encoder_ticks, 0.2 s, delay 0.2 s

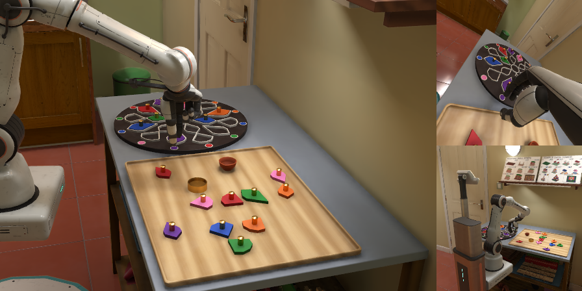R joints -1 7 111 22 76 -125, 516 148 78, 1 2 -100, 10 99 2, 33, tips 21 39 176, 34 94 178, 9 94 178, -14 57 94, -30 56 84. Torso joints 359. Base. Camera 508 -1400 789, 8 90 -43, 100 -8 2
2037,2126,3313,2294,2908,628,33,21,39,176,34,94,178,9,94,178,-14,57,94,-30,56,84,359,0,0,2048

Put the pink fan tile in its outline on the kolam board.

2179,2180,3244,2229,2995,542,33,21,39,176,34,94,178,9,93,178,-14,57,94,-31,56,84,359,0,0,2048
